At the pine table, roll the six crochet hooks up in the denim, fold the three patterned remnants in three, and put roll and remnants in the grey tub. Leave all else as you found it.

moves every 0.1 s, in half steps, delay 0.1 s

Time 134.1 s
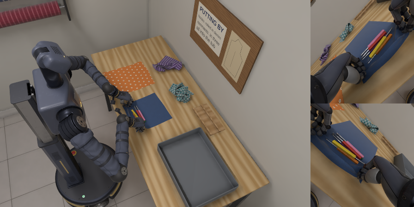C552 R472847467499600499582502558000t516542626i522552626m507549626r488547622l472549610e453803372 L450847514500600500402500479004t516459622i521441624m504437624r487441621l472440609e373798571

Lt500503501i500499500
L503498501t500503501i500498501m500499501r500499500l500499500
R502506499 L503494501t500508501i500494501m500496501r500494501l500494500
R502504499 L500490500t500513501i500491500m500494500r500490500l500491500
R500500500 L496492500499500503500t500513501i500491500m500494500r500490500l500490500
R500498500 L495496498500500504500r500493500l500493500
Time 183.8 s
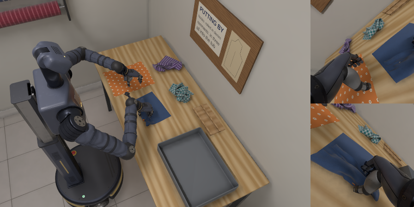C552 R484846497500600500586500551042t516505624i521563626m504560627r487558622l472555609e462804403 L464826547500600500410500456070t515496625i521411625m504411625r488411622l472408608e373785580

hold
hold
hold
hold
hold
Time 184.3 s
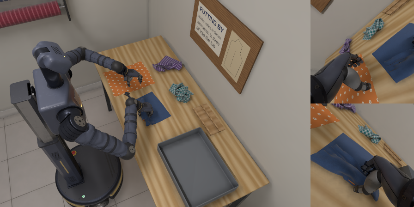C552 R484846497500600500586500551042t516505625i521562626m504561627r487558622l472555609e462804403 L464826547500600500410500456070t515496625i521411625m504411625r488411622l472408608e373785580

hold
hold
R502500499498500505500
R503496501494500511500
R506494504491500515500
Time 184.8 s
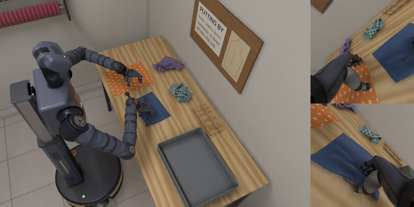C552 R484846497498600499586502551042t516505625i521562626m504561627r487559622l472555609e462804404 L464826547500600500410500456070t515496625i521411625m504411625r488411622l472408608e373785580

R506492504490500517500
R506492504488500518500e515480526
R506494504487500521500t500509499i500493499m500494499r501499499l500496500
R508492503488500522500
R506494504486500523500t500508499i500493499m500494499l500496500
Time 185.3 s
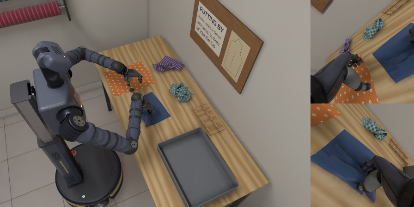C552 R485845498482598489584521550025t515517625i521558626m504556626r487557621l472554609e465800410 L464826547500600500410500456070t515496625i521411625m504411625r488411622l472408608e373785580

R506496504486500523500t500508499i500494499m500495499r500501500l500497500
R507494506487500525500t500509499m500494499
R508496503485500526500i500493498
R508496503483500527500t500510499m500493498
R506496504483500527500t500511499i499493499r500501500
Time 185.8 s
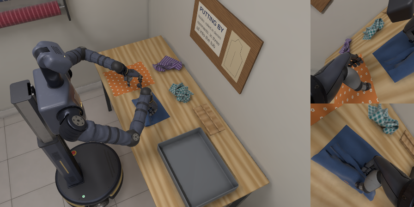C552 R486843498460588476576547545021t515518625i521553626m504553627r488557621l472549609e467795420 L464826547500600500410500456070t515496625i521411625m504411625r488411622l472408608e373785580

R506496504485500526500m500493497
R505498502485500526500
R503500503485500526500t500513498i500492497m501492497
R503500503485500526500e501458558
R503500503485500526500
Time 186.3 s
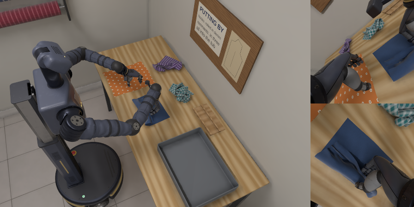C552 R487842499439571464561571536020t515517625i521552626m503552627r488558621l472549609e467788434 L464826547500600500410500456070t515496625i521411625m504411625r488411622l472408608e373785580

R505500502487500521500e494450563
R503502503488500518500
R505500502491500515500
R500498500495500509500e462450575
hold
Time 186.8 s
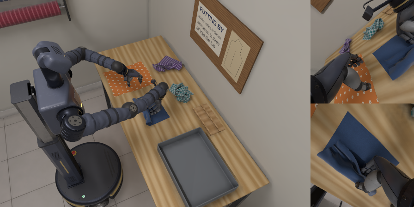C552 R487842499427552457545585527020t515517625i522552626m503552628r488558621l472549609e462773455 L464826547500600500410500456070t515496625i521411625m504411625r488411622l472408608e373785580

hold
Re498496505
hold
hold
hold
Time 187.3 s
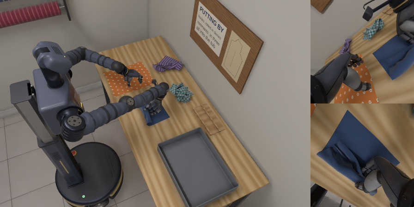C552 R487842499426551456544586526020t515517625i522552626m503552628r488558621l472549609e460770459 L464826547500600500410500456070t515496625i521411625m504411625r488411622l472408608e373785580

hold
hold
hold
hold
hold
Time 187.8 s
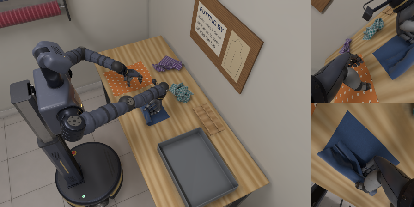C552 R487841499426551456544586526020t515517625i522552626m503552628r488558621l472549609e460770459 L464826547500600500410500456070t515496625i521411625m504411625r488411622l472408608e373785580

hold
hold
hold
hold
hold
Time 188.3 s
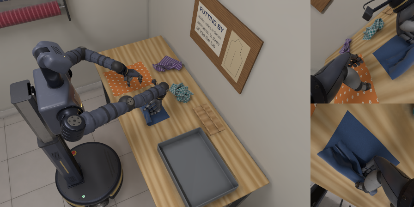C552 R487842499426551456544586526020t515517625i522552626m503552628r488558621l472549609e460770459 L464826547500600500410500456070t515496625i521411625m504411625r488411622l472408608e373785580

hold
hold
hold
hold
hold
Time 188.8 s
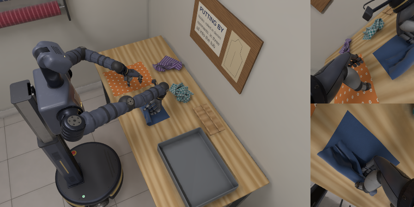C552 R487842499426551456544586526020t515517625i522552626m503552628r488558621l472549609e460770459 L464826547500600500410500456070t515496625i521411625m504411625r488411622l472408608e373785580

hold
hold
hold
hold
hold
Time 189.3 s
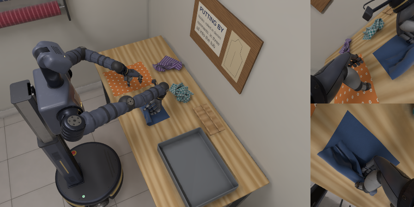C552 R487842499426551456544586526020t515517625i522552626m503552628r488558621l472549609e460770459 L464826547500600500410500456070t515496625i521411625m504411625r488411622l472408608e373785580

hold
hold
hold
hold
hold
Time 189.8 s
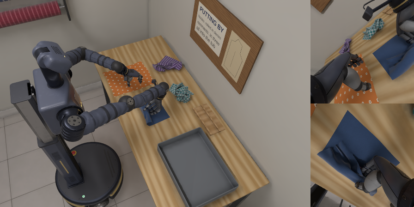C552 R487842499426551456544586526020t515517625i522552626m503552628r488558621l472549609e460770459 L464826547500600500410500456070t515496625i521411625m504411625r488411622l472408608e373785580

hold
hold
hold
hold
hold
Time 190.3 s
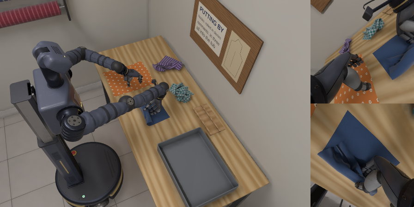C552 R487842499426551456544586526020t515517625i522552626m503552628r488558621l472549609e460770459 L464826547500600500410500456070t515496625i521411625m504411625r488411622l472408608e373785580

hold
hold
hold
hold
hold
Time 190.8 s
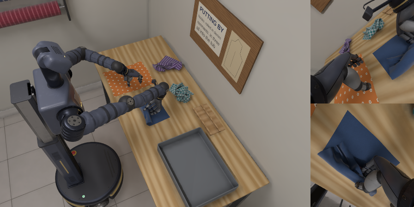C552 R487842499426551456544586526020t515517625i522552626m503552628r488558621l472549609e460770459 L464826547500600500410500456070t515496625i521411625m504411625r488411622l472408608e373785580

hold
hold
hold
hold
hold
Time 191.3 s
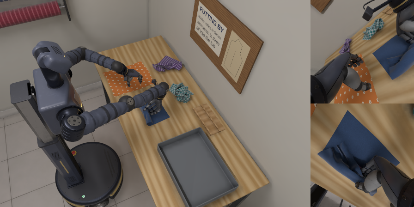C552 R487842499426551456544586526020t515517625i522552626m503551628r488558621l472549609e460770459 L464826547500600500410500456070t515496625i521411625m504411625r488411622l472408608e373785580

hold
hold
hold
hold
hold
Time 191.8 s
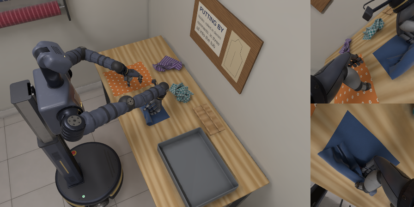C552 R487842499426551456544586526020t515517625i522552626m503552628r488558621l472549609e460770459 L464826547500600500410500456070t515496625i521411625m504411625r488411622l472408608e373785580

hold
hold
hold
hold
hold
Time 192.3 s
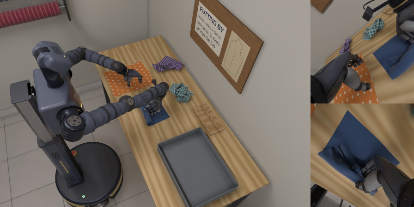C552 R487842499426551456544586526020t515517625i522552626m503551628r488558621l472549609e460770459 L464826547500600500410500456070t515496625i521411625m504411625r488411622l472408608e373785580

hold
hold
hold
hold
hold
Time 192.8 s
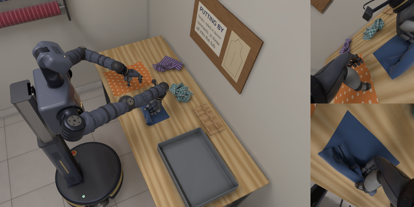C552 R487842499426551456544586526020t515517625i522552626m503551628r488558621l472549609e460770459 L464826547500600500410500456070t515496625i521411625m504411625r488411622l472408608e373785580

hold
hold
hold
hold
hold
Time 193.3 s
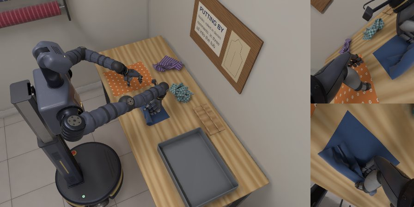C552 R487842499426551456544586526020t515517625i522552626m503551628r488558621l472549609e460770459 L464826547500600500410500456070t515496625i521411625m504411625r488411622l472408608e373785580

hold
hold
hold
hold
hold
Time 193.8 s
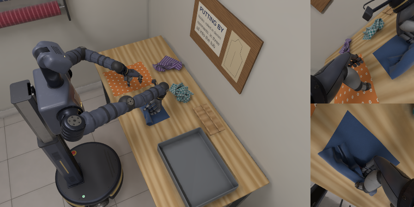C552 R487842499426551456544586526020t515517625i522552626m503551628r488558621l472549609e460770459 L464826547500600500410500456070t515496625i521411625m504411625r488411622l472408608e373785580

hold
hold
hold
hold
hold
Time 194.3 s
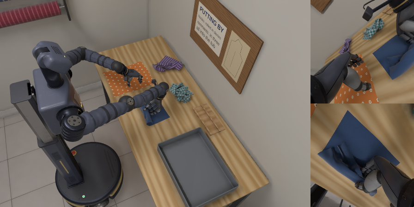C552 R487842499426551456544586526020t515517625i522552626m503551628r488558621l472549609e460770459 L464826547500600500410500456070t515496625i521411625m504411625r488411622l472408608e373785580

hold
hold
hold
hold
hold
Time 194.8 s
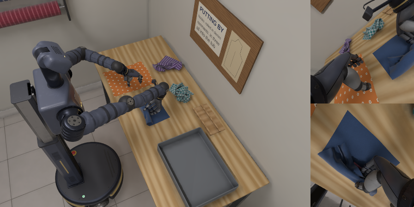C552 R487842499426551456544586526020t515517625i522552626m503551628r488558621l472549609e460770459 L464826547500600500410500456070t515496625i521411625m504411625r488411622l472408608e373785580

hold
hold
hold
hold
hold
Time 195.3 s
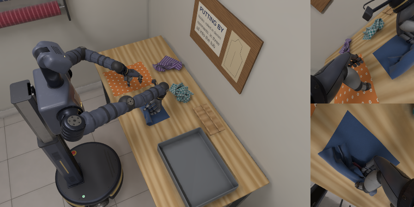C552 R487842499426551456544586526020t515517625i522552626m503551628r488558621l472549609e460770459 L464826547500600500410500456070t515496625i521411625m504411625r488411622l472408608e373785580

hold
hold
hold
hold
R503500503503502497500e524526460
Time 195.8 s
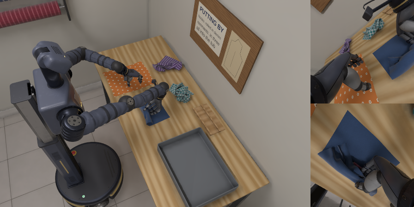C552 R487842499426551456544586526020t515517625i522552626m503551628r488558621l472549609e460770459 L464826547500600500410500456070t515496625i521411625m504411625r488411622l472408608e373785580

R500498500505502491500e546550418
R497498493507500486500
R495498493511500485500e535530423
R492498497510500483500e528518436
R493498499510500483500
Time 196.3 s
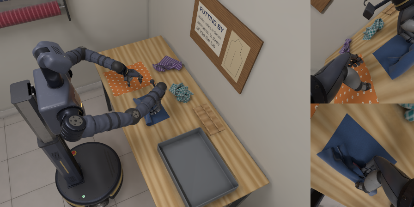C552 R487842499431561460552579531020t515517625i522552626m503551628r488558621l472549609e469779442 L464826547500600500410500456070t515496625i521411625m504411625r488411622l472408608e373785580

R495498498513500479500
R496498495513500479500
R496498495513500479500
R495496498515500479500
R493498499514500477500
